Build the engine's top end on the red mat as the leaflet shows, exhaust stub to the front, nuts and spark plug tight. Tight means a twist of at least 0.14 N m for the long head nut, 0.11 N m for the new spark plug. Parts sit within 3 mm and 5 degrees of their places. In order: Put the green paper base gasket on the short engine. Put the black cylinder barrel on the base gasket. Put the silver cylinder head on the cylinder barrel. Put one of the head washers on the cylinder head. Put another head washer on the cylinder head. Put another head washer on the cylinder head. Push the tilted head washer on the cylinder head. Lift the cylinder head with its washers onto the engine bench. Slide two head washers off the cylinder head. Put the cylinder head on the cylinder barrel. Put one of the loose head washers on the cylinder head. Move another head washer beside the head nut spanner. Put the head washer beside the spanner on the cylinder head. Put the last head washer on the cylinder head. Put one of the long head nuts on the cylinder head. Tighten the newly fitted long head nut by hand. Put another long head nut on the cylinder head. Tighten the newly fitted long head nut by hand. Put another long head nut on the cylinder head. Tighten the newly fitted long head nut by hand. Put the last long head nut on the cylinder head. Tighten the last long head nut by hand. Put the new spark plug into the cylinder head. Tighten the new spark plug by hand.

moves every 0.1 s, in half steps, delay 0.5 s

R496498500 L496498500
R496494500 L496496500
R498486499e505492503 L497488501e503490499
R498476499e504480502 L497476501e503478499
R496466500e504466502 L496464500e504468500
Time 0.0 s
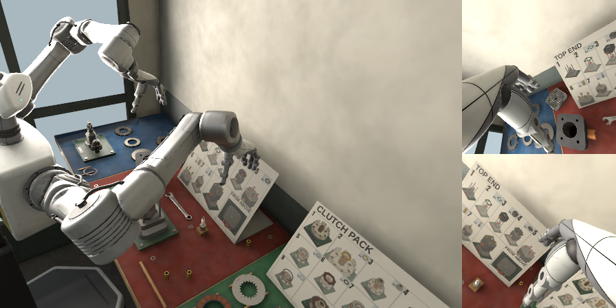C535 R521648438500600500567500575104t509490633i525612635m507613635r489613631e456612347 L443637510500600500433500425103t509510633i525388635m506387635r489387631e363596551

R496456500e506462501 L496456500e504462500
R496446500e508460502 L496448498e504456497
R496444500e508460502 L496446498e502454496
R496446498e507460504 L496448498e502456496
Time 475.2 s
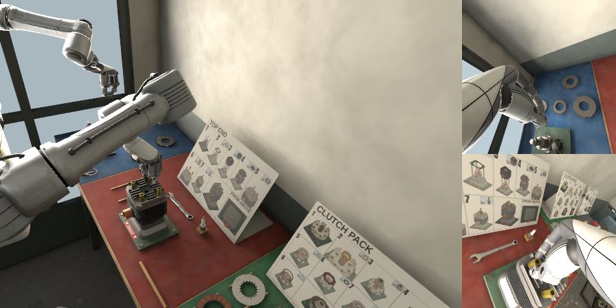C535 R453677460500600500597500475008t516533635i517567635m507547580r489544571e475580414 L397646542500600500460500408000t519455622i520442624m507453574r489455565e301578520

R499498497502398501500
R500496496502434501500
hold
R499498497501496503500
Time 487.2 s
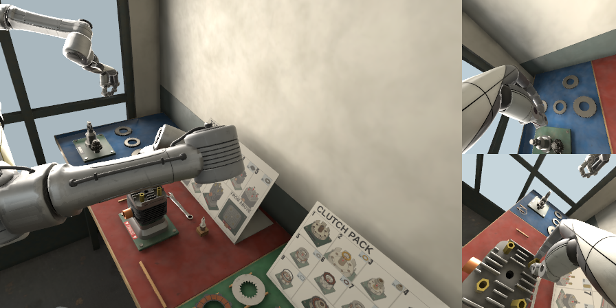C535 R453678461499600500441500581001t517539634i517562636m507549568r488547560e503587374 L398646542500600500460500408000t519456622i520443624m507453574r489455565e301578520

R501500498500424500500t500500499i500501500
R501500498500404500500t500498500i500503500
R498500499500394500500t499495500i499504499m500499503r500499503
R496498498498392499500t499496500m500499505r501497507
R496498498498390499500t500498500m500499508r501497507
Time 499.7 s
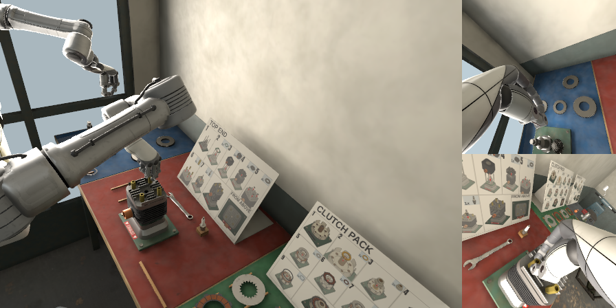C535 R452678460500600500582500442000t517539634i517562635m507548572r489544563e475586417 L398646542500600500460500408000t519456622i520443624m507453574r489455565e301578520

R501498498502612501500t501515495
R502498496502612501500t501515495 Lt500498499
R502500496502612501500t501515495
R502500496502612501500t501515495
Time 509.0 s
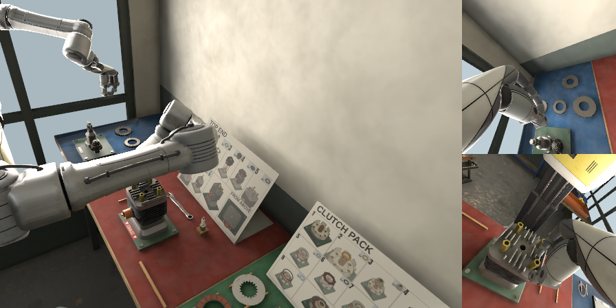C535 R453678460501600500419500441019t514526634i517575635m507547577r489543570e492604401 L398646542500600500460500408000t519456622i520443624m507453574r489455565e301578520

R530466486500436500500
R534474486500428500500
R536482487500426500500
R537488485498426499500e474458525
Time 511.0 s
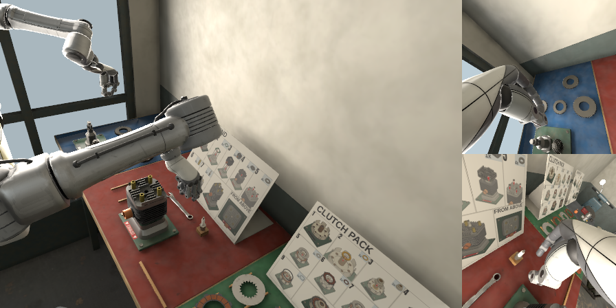C535 R488686449500600500586500449019t514526634i517575635m507547580r489543571e492587398 L397646542500600500460500408000t519455622i520442624m507453574r489455565e301578520

R511526492500482500500
hold
hold
R499498497
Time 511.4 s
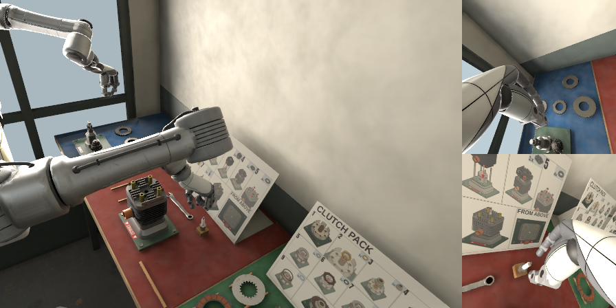C535 R498696446500600500600500495019t514526634i517575635m507547580r489543571e498587388 L398646542500600500460500408000t519455622i520442624m507453574r489455565e301578520

hold
R500506496
R499516497
R496528498
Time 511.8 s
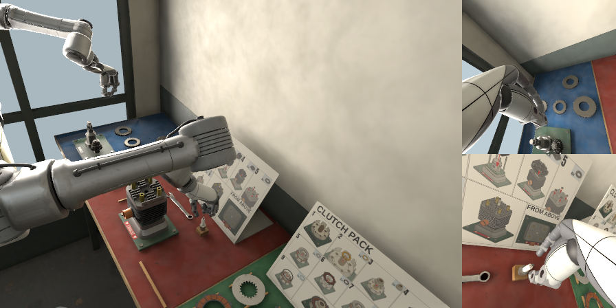C535 R501702445500600500599500511019t514526634i517575635m507547580r489543571e499590385 L398646542500600500460500408000t519455622i520442624m507453574r489455565e301578520

R496538498
R499542497
R500540496503500499500
R499534497
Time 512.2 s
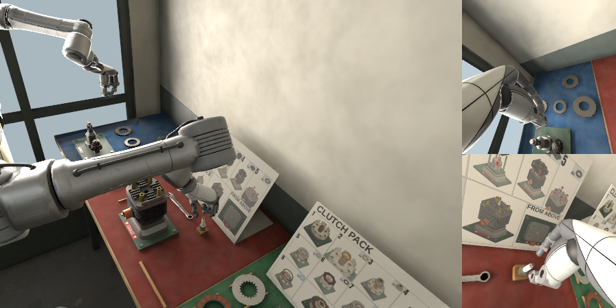C535 R501702445500600500599500511019t514526634i517575635m507547580r489543571e499590385 L398646542500600500460500408000t519455622i520442624m507453574r489455565e301578520

R499526497
R499516497
hold
hold
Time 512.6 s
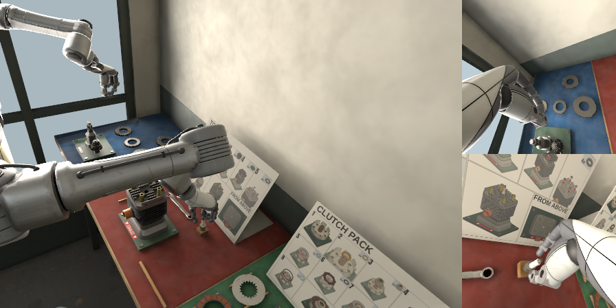C535 R501711445500600500599500511019t514526634i517575635m507547580r489543571e499598388 L398646542500600500460500408000t519455622i520442624m507453574r489455565e301578520

Lt500499499
hold
Rt501505500i500498501
Rt501506500i500497500
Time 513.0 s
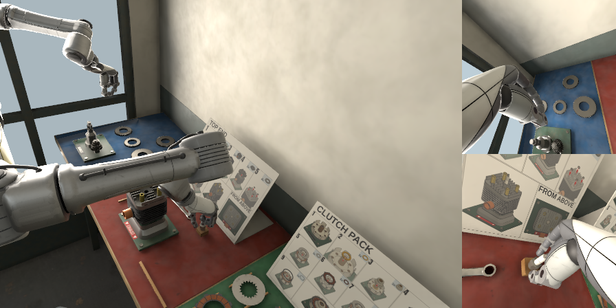C535 R501716445500600500599500511019t514526634i517575635m507547580r489543571e499601388 L398646542500600500460500408000t519455622i520442624m507453574r489455565e301578520

Rt501506500i500495500
Rt501505500i500494500
Rt501505500 Lt500498500
Rt501504500i500495500
Rt500500499
Rt500504498i500494498
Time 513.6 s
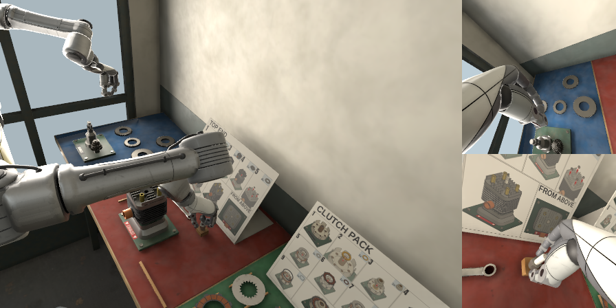C535 R501716445500600501599500511013t515531634i517573636m507547580r489543571e499601388 L398646542500600500460500408000t519456622i520443624m507453574r489455565e301578520

Rt501509497i502491497m500500497r500500497
Rt501513497i502489497
R499496497t501513497m500500496r500500497
R499492497t501512497m500500497r500500497
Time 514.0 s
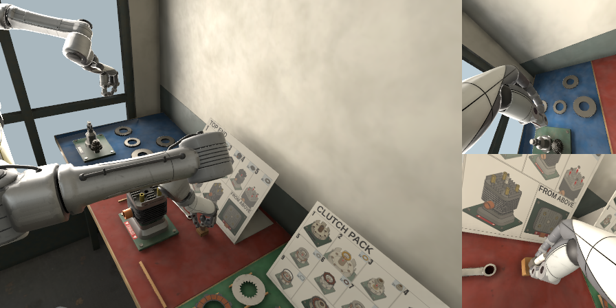C535 R501715445500600501599500511007t516534635i516569636m507547580r489543571e499601388 L398646542500600500460500408000t519456622i520443624m507453574r489455565e301578520

R499484497t501511497m500500497r500500497
R499476497t501510497i502488496m500500497r500500497
R499470497t501510497m500500497r500501497
R499466497t501511497m500500497r500501497
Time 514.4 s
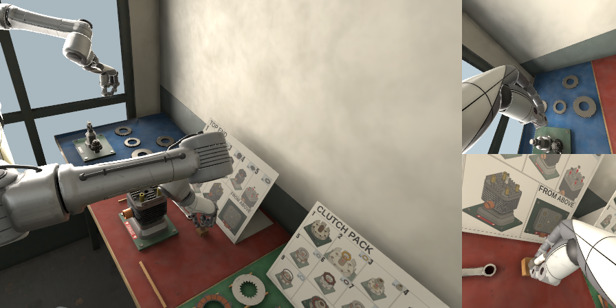C535 R501716445500600501599500511006t516535634i517567636m507548578r489543569e499601388 L398646542500600500460500408000t519456622i520443624m507453574r489455565e301578520

R499472497 Lt500498499
Rt501512497i501490497m500500497r500501497
hold
Rt501512497m500500497r500501498
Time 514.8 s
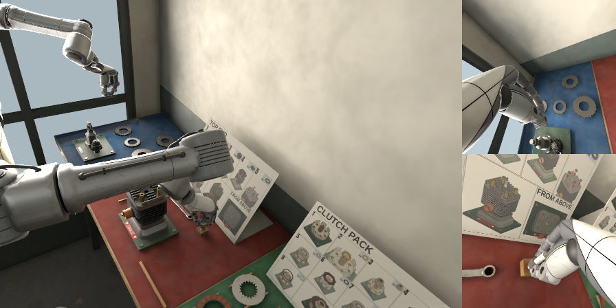C535 R501713445500600501599500511006t516535634i517567636m507548574r489543565e499599388 L398646542500600500460500408000t519456622i520443624m507453574r489455565e301578520

hold
R493486496500496500500
R480464499500488500500
R466434500500478500500
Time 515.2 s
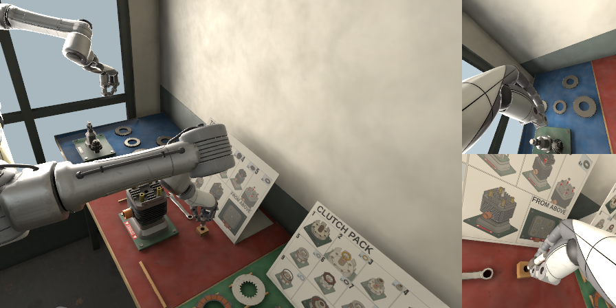C535 R501708445500600501599500511006t516535634i517567635m507548570r489545561e500595387 L398646542500600500460500408000t519456622i520443624m507453574r489455565e301578520

R450408501500468500500e489420487
R440390503500462500500 Lt500498499
R436384502499460502500
R434386502499460502500
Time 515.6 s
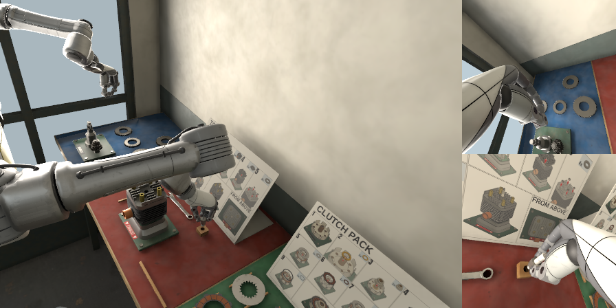C535 R500706445500600501599500513006t516535634i517567636m507548568r489546560e499593386 L398646542500600500460500408000t519456622i520443624m507453574r489455565e301578520

R432388501499458502500
R419408503499448502500
R400442506499436502500e479450489
R388480507499430502500e483476511
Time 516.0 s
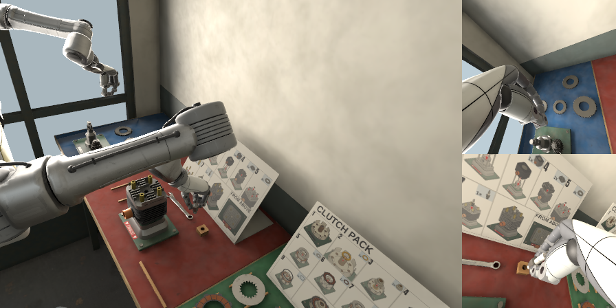C535 R490687446500600501593499536006t516535634i517567636m507548568r489546560e497574381 L397646542500600500460500408000t519456622i520443624m507453574r489455565e301578520

R388510507500428500500e488500528
R408528504499440502500
R441536501501462503500
R471532499501482503500
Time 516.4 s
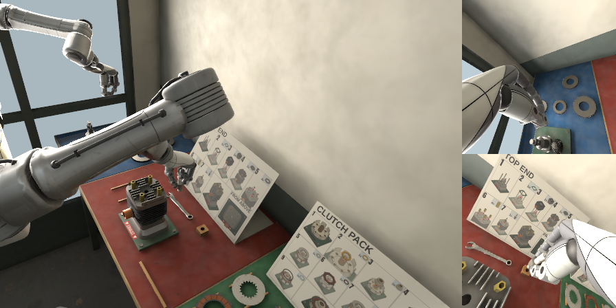C535 R477668447500600500580500560006t516535634i517567636m507548568r489546560e494562376 L398646542500600500460500408000t519456622i520443624m507453574r489455565e301578520

R488526496501492503500
R496514495
R497506496
hold
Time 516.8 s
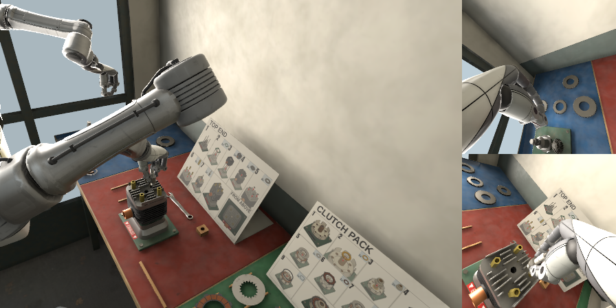C535 R456668449501600500543500590006t516535634i517567636m507548568r489546560e490560380 L397646542500600500460500408000t519456622i520443624m507453574r489455565e301578520

hold
hold
R501500498
R501504498
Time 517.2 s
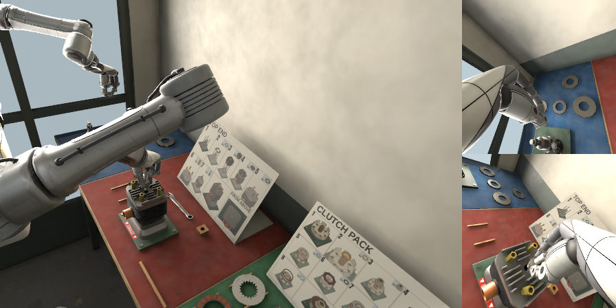C535 R452674449500600500535500594006t516535634i517567636m507548568r489546560e492565383 L398646542500600500460500408000t519456622i520443624m507453574r489455565e301578520

R499506497
R497508496
R497508496
R499508497
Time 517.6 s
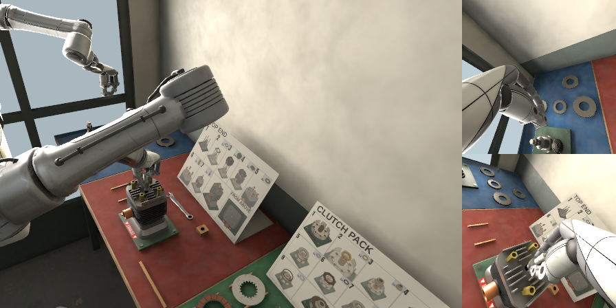C535 R452674449500600500535500594006t516535634i517567636m507548568r489546560e492565383 L398646542500600500460500408000t519456622i520443624m507453574r489455565e301578520

R499508497
R499508497
R499508497
R499506497
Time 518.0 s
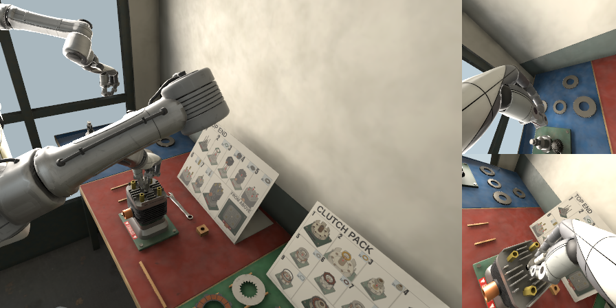C535 R452676449500600500535500594006t516535634i517567636m507548568r489546560e492566384 L398646542500600500460500408000t519456622i520443624m507453574r489455565e301578520

hold
hold
hold
Lt500497500
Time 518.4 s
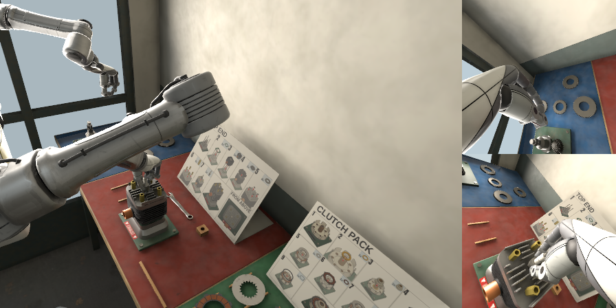C535 R452678449500600500535500594006t516535634i517567636m507548568r489546560e493568385 L398646542500600500460500408000t519456622i520443624m507453574r489455565e301578520

hold
R499498497
hold
Lt500498499
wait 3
R498498499501516498500t503517494i502486495m500501500r500501500
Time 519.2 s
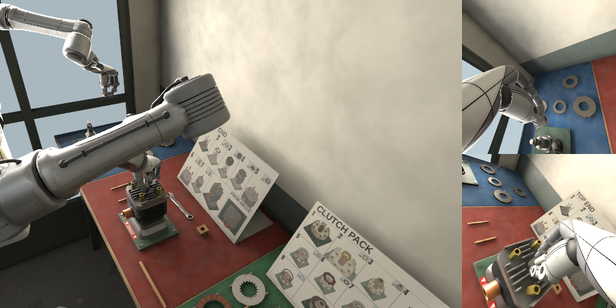C535 R452678449499600500535500594006t516535634i517567635m507548568r489546560e493569385 L398646542500600500460500408000t519455623i520442624m507453574r489455565e301578520

R498498499501536498500t503518494i502485495
R498498499500568500500e482520552
R498498499500594500500
R498498499500608500500e459534583
R498498499499610497500
R498498499499610497500
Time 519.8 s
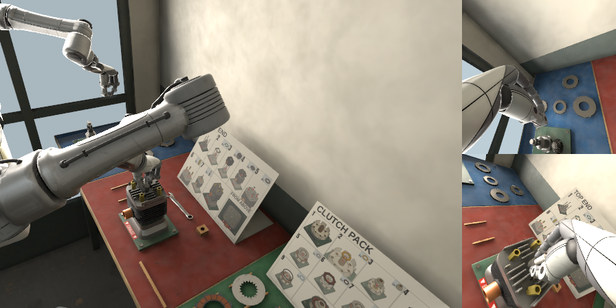C535 R452678449500600500546500589006t516535634i517566635m507548568r489546560e493570387 L398646542500600500460500408000t519455622i520442624m507453574r489455565e301578520

R500498500498612499500
R500498500498612499500
R500498500498612499500
R501498498500610500500e482526527
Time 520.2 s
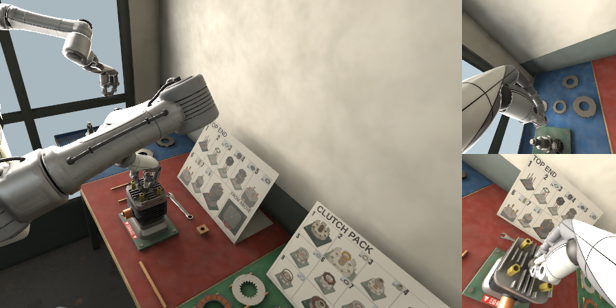C535 R452678449499600501589501546006t516535634i517566635m507549568r489547560e488575398 L397646542500600500460500408000t519455622i520442624m507453574r489455565e301578520

R501498498500610500500
R500498500500610500500e502532505
R501498498500612500500
R501498498500612500500 Lt500499499
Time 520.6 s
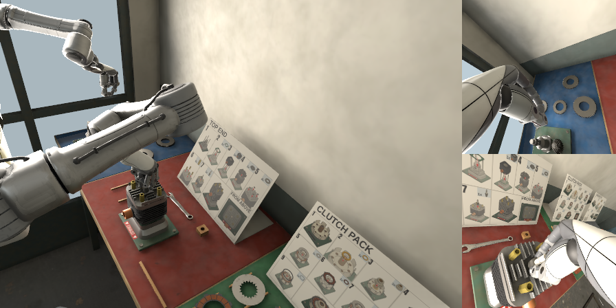C535 R452678449500600500592500460006t516535634i517566635m507549568r489547560e482587410 L398646542500600500460500408000t519455622i520442624m507453574r489455565e301578520

R501498498500612500500
R501498498502610501500
R502498496502612501500
R502498496501612503500
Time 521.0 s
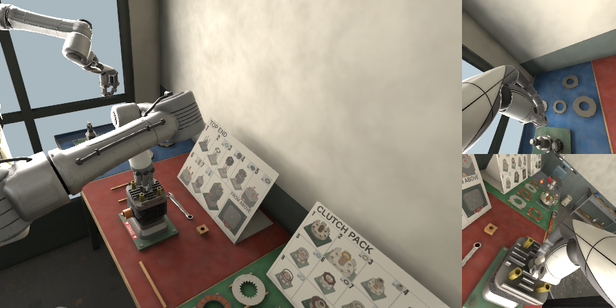C535 R452678449501600500536500407006t516535634i517567635m507549568r489547560e482593411 L398646542500600500460500408000t519455622i520442624m507453574r489455565e301578520

R501498498501612503500e550518425
R499498497502612501500 Lt500498499
R500498496502612501500
R500498496502612501500
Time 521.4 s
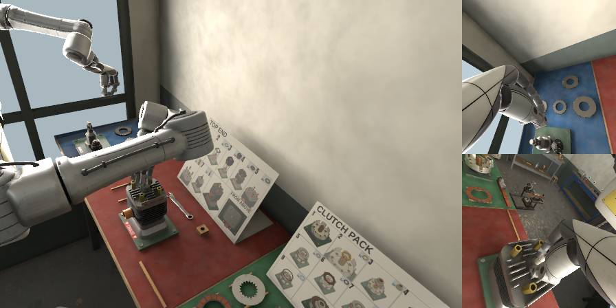C535 R452678449501600500459500409006t516536634i517567635m507549568r489547560e491600402 L398646542500600500460500408000t519456622i520443624m507453574r489455565e301578520

R499498497502612501500
R501498494502612501500
R500498496504612502500
R499498497504612502500
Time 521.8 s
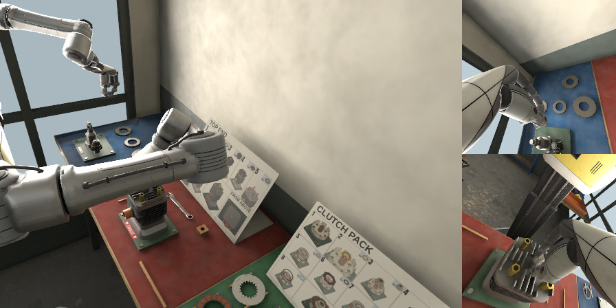C535 R452679449501600499406501465006t516535634i517567635m507549568r489547560e500603386 L398646542500600500460500408000t519456622i520443624m507453574r489455565e301578520

R497498496502604501500
R497498496504566502500
R497498496504526502500
hold
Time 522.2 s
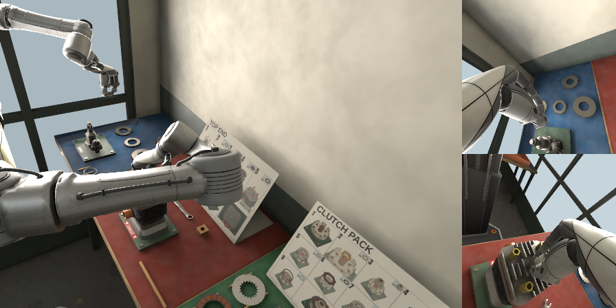C535 R452679449501600499406502533006t516535634i517567635m507549568r489547560e505600372 L398646542500600500460500408000t519456622i520443624m507453574r489455565e301578520

hold
Rt503513496i502489496
R497498496500498500500t501504499i501496499
R499492497t500499500i499500500
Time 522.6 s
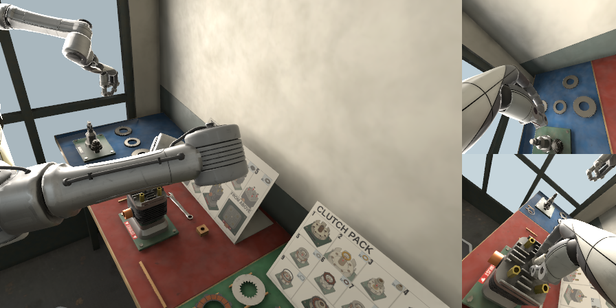C535 R452679449500600500440500580006t516535634i517566635m507549568r489547560e504583367 L397646542500600500460500408000t519456622i520443624m507453574r489455565e301578520

R499486497500496500500i500501500
R499484497500482500500t500499500
R499486497500464500500i500501500 Lt500498500
R501490498500434500500t500498500i500503500
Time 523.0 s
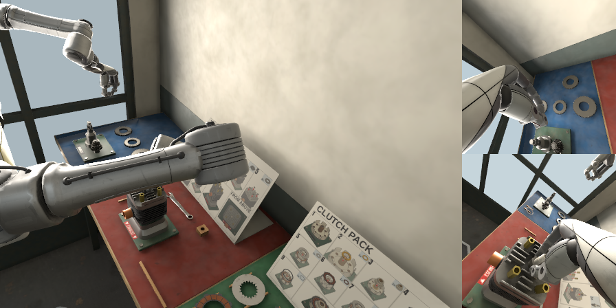C535 R452679449500600500440500580006t516535634i517567635m507549568r489547560e504582367 L398646542500600500460500408000t519456622i520443624m507453574r489455565e301578520

R501496498500408500500t499497500i499503500m500498503r500498504
R501500498500394500500m500499504r500499506
R498500499500390500500m499499509r500499506e479540584
R496498500498390499500m499500508r500499506
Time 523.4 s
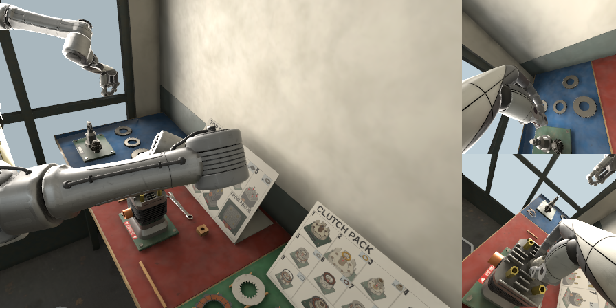C535 R452676449500600500433500575009t516533634i517568635m507549568r489547560e505584366 L397646542500600500460500408000t519456622i520443624m507453574r489455565e301578520

R494496499498390499500r500499505
R496498495498390499500r500499504
R497500496498390499500m500500502
R499498497499388497500m500500502
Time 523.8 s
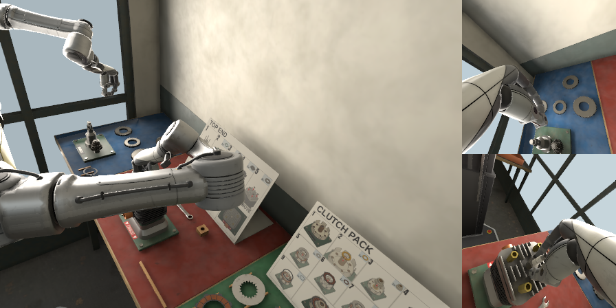C535 R452676449500600501400500509013t515530634i516571635m507547573r489545566e505601374 L398646542500600500460500408000t519456622i520443624m507453574r489455565e301578520

R499498497499388497500
R499498497500390496500
R497498496500390496500e451466560 Lt500497499
R498498495500390496500e449452555
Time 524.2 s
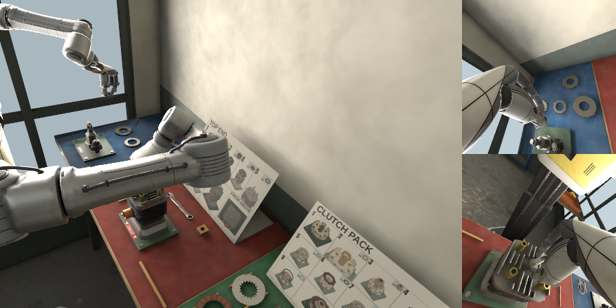C535 R452676449499600501423499436013t515530634i516571635m507547578r489544571e497602392 L397646542500600500460500408000t519456622i520442624m507453574r489455565e301578520

R500498496500390496500e450432544
R500498496500390496500
R502498496499390497500e467444519
R502498496499388497500
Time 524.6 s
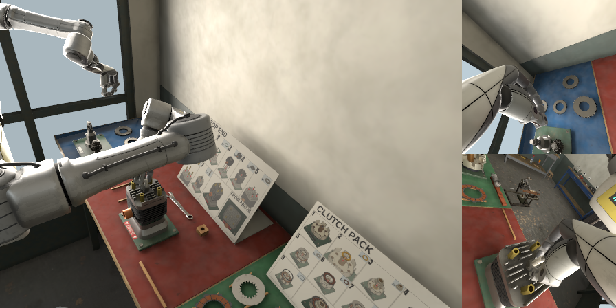C535 R452676449498600501482500402013t515530634i516571635m507547580r489544571e490599403 L398646542500600500460500408000t519456622i520442624m507453574r489455565e301578520

R502498496501390498500
R499498497501390498500 Lt500498499
R499498497500390500500e513464471
R500496496500390500500
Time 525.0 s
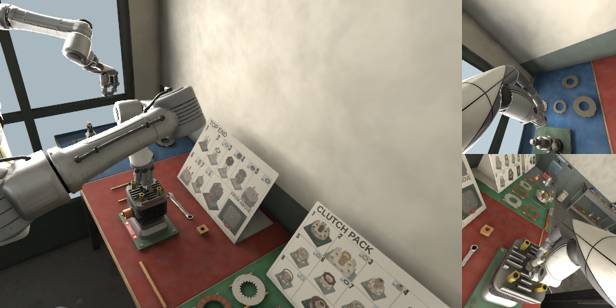C535 R452676449499600500565500424013t515530634i516571635m507547580r489544571e480585411 L397646542500600500460500408000t519455622i520442624m507453574r489455565e301578520

R500496496502390501500
R500496496502390501500
R500498496502392501500
R501498498504392502500e542472416
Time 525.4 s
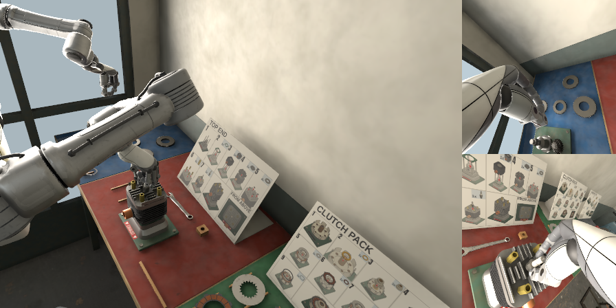C535 R452676449500600499600500493013t515530634i516571635m507547580r489544571e480576408 L398646542500600500460500408000t519455622i520442624m507453574r489455565e301578520

R499498497504398502500
R500496496502434501500
R500496496502474501500
R499498497
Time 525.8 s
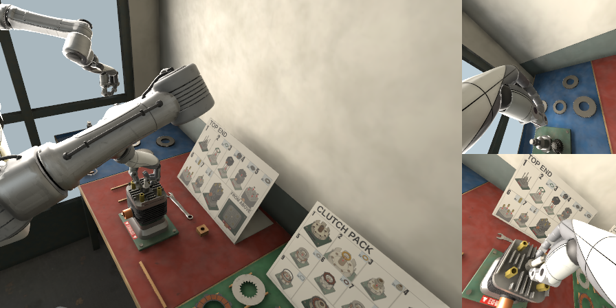C535 R452676449500600499575500566013t515530634i516571635m507547580r489544571e487569395 L398646542500600500460500408000t519455622i520442624m507453574r489455565e301578520

R498500499501500503500
R499500497
hold
hold
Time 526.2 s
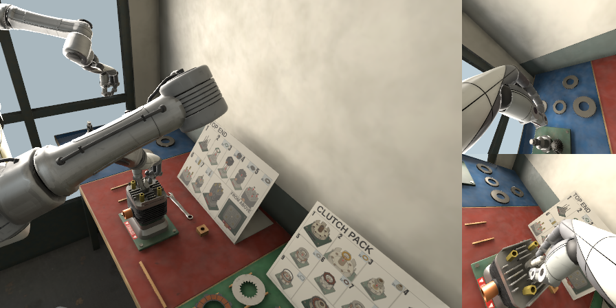C535 R452676449501600500535500593013t515530634i516571635m507547580r489544571e491565385 L398646542500600500460500408000t519455622i520442624m507453574r489455565e301578520

hold
R499498497500502500500t501504500i500497500
Rt501505500i500495500
R499498497500502500500t501505500
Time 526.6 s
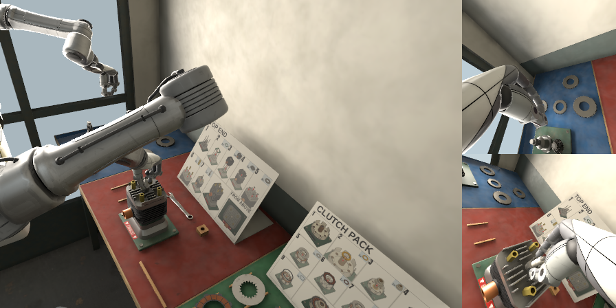C535 R452676449500600500535500594013t515530634i516571635m507547580r489544571e492565384 L398646542500600500460500408000t519455622i520442624m507453574r489455565e301578520

R499500497500502500500t501504500i501495500
Rt501504500i501495500
R500498496500502500500t501504500i501495500
R500498496500504500500t500499500i500495500 Lt500499499
